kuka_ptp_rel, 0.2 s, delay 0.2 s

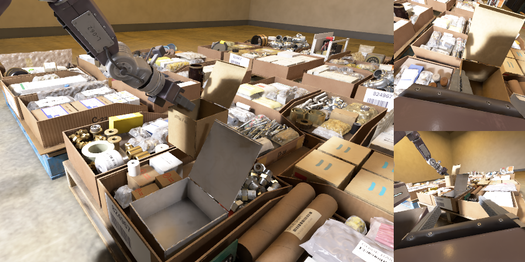R joints 25 64 119 76 85 -9, 378 -57 329, 20 98 -7, 98 -19 11, 110. L joints 58 35 108 145 18 26, 404 648 382, 56 56 -60, 71 -71 0, 2. Torso joints 37. Camera 454 -55 671, -3 88 -47, 100 5 4

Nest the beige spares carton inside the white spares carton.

L: PTP_REL {A1 -0.17, A2 0.07, A3 -0.08, A4 0.38, A5 -0.07, A6 -0.25}
L: GRIP(3.7)
